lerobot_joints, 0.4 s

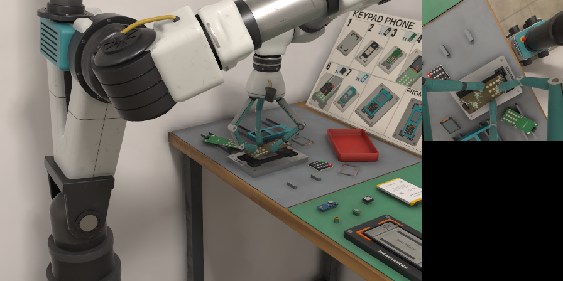R joints 122 18 -121 107 -70 64 134, 425 19 12, -5 -1 -100, -54 84 2, 36, tips 0 -25 167, 18 10 166, -23 15 168. Torso joints 251. Camera -221 -925 537, 44 81 -39, 87 -49 -1
{"j1.pos": 121.9, "j2.pos": 18.4, "j3.pos": -121.1, "j4.pos": 107.4, "j5.pos": -69.6, "j6.pos": 64.2, "j7.pos": 134.2, "grip.pos": 21, "thumb_x.pos": 0.0, "thumb_y.pos": -25.4, "thumb_z.pos": 167.1, "index_x.pos": 17.9, "index_y.pos": 10.3, "index_z.pos": 166.0, "middle_x.pos": -22.8, "middle_y.pos": 14.7, "middle_z.pos": 167.7, "t1.pos": 250.7}

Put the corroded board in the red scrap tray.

{"j1.pos": 121.6, "j2.pos": 19.9, "j3.pos": -119.7, "j4.pos": 102.2, "j5.pos": -69.6, "j6.pos": 68.1, "j7.pos": 119.9, "grip.pos": 12, "thumb_x.pos": 0.0, "thumb_y.pos": -22.3, "thumb_z.pos": 166.0, "index_x.pos": 18.6, "index_y.pos": 11.2, "index_z.pos": 166.2, "middle_x.pos": -18.8, "middle_y.pos": 9.7, "middle_z.pos": 165.7, "t1.pos": 250.7}
